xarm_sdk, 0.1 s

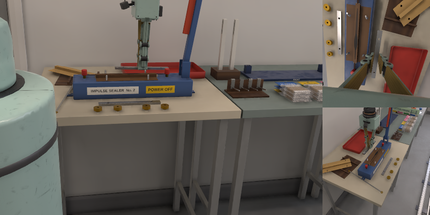R 737 -395 90, -1 2 -100, 100 0 -1, 17. Base. Camera -530 -194 408, 91 -20 -36, -20 -98 4
arm.set_servo_cartesian([737.4, -395.5, 89.6, -179.1, -1.3, 90.2])
arm.set_gripper_position(81)
base.move(0.0, 0.0, 0.0)

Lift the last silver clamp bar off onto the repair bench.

arm.set_servo_cartesian([752.7, -413.8, 48.8, -180.2, 0.2, 90.2])
arm.set_gripper_position(43)
